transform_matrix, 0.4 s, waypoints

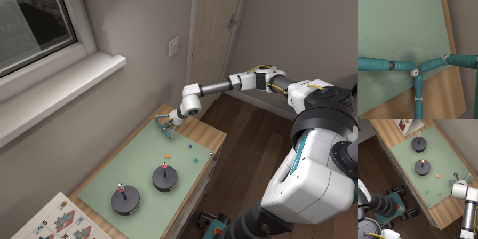R 623 -182 863, 52 19 -83, 68 -67 28, 12, tips 0 -12 167, 9 5 166, -12 7 167. Camera 155 366 1763, 35 -56 -75, -82 -57 4
matrix: 0.506 0.684 0.525 0.623 0.715 -0.673 0.188 -0.182 0.482 0.280 -0.830 0.863; gripper: 0.012; thumb: 0.000 -0.012 0.167; index: 0.009 0.005 0.166; middle: -0.012 0.007 0.167

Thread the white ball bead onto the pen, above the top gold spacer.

matrix: 0.464 0.722 0.513 0.602 0.743 -0.633 0.220 -0.158 0.483 0.279 -0.830 0.917; gripper: 0.009; thumb: 0.000 -0.011 0.167; index: 0.009 0.006 0.166; middle: -0.010 0.005 0.167
